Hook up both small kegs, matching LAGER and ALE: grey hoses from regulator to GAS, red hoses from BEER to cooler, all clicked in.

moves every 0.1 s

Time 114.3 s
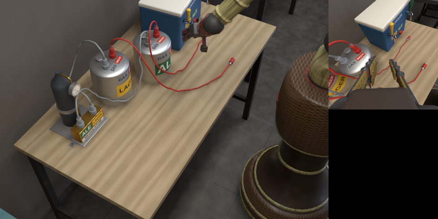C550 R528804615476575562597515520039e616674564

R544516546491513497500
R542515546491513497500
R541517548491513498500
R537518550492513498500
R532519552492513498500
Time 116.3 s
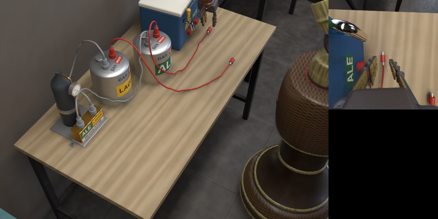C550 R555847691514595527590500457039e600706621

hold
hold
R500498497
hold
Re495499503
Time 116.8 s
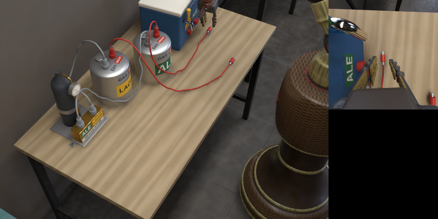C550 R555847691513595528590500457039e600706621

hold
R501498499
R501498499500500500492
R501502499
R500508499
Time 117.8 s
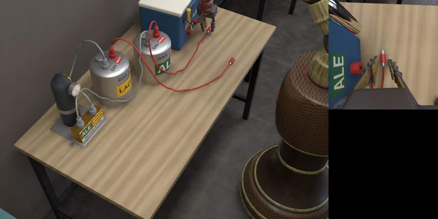C550 R555856691514595527590500457031e597712623

R502510500501499500500
R501505500
hold
hold
R500499499500500500469
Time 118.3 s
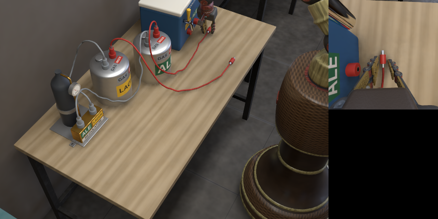C550 R555859691513595528591500458031e596714624

hold
hold
hold
hold
hold
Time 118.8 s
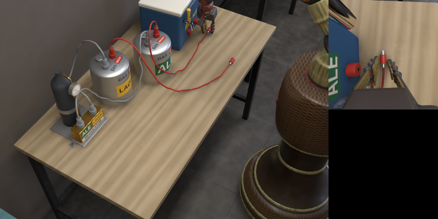C550 R555859691513595528591500458026e596714624

hold
hold
hold
hold
hold
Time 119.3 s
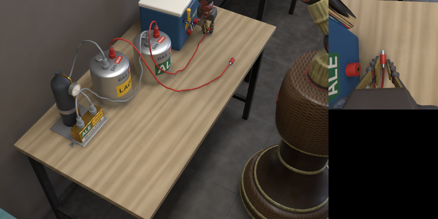C550 R555859691513595528591500458019e596714624

R501498499
hold
hold
R501494499
R501487499
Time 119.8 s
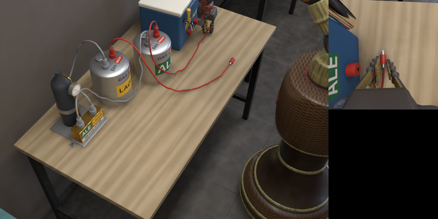C550 R555859691514595528591500458019e596714624

R502481499499497501500
R503479497496492501500
R505483497494486501500
R504487497493481501500
R505492497492477502500
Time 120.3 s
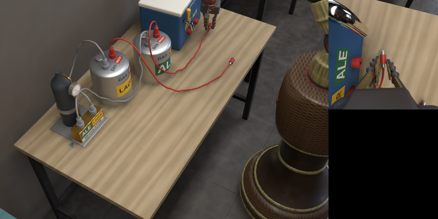C550 R557851690506597522598499479019e602706624

R504492498493475503500
R504493497494475503500
R505494496495475504500
R505495496497474504500
R505495497499474504500
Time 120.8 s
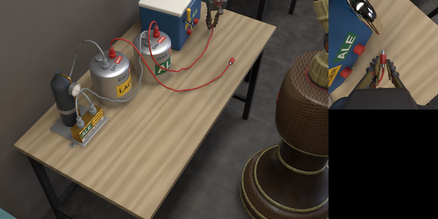C550 R558849689492599513597505524019e609702627

R506495497500474504500
R506495497501474504500
R506496496502474504500
R506497496504474504500
R507497497505474504500
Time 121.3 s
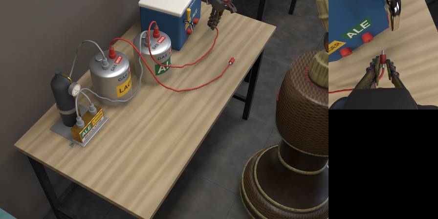C550 R561848688479597510576510564019e615699628

R507497496507474503500
R508497496508475502500
R509497495508476501500
R504497498507479500500
R492497504505486500500
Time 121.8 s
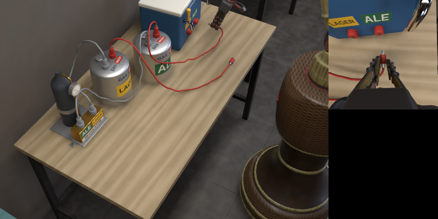C550 R564847687472595512544502590019e619697626

R483497508503493500500
R480498508
R485498505
hold
R500496500
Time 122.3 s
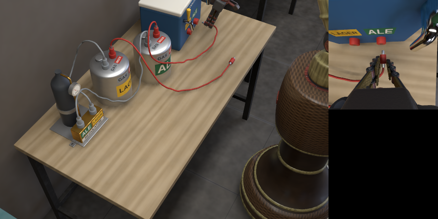C550 R556847691472595512541500591019e616700627

hold
R501498499
hold
hold
R495496500
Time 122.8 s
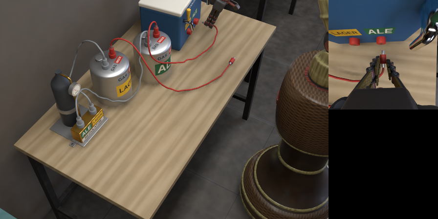C550 R556847691472595512541500591019e616700627

R490495500500499499500
R489496501
R490499501
R492499502
R495500501
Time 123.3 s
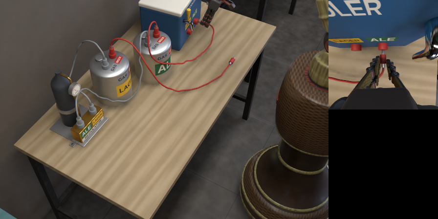C550 R551847692473595512540500592019e613702628

R496498502
R495496502501500501500
R496496502
hold
hold
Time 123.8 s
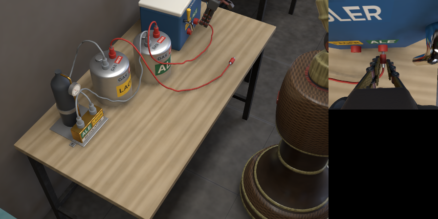C550 R550847692473596512540500592019e612703628

R495495503501500502500
R491494505502500503500
R488493507503501503500
R488492508503501503500
R485491510503500504500
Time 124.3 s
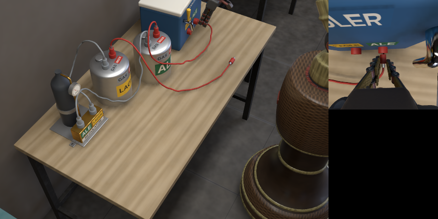C550 R548847693473595512540500591019e611704628

R483490512504500505500
R483490512
hold
hold
R490492507503500503500
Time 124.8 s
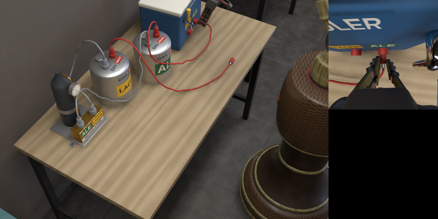C550 R548847693472595512540500592019e611705629

R495495504502500502500
R500497500500500501500
R503499498499500500500
R504500497
R504500497500500499500
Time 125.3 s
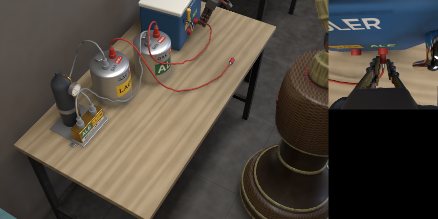C550 R548847693472595512540500592019e611704629

hold
hold
R502497499500500500500
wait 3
R502497499500500500520
hold
hold
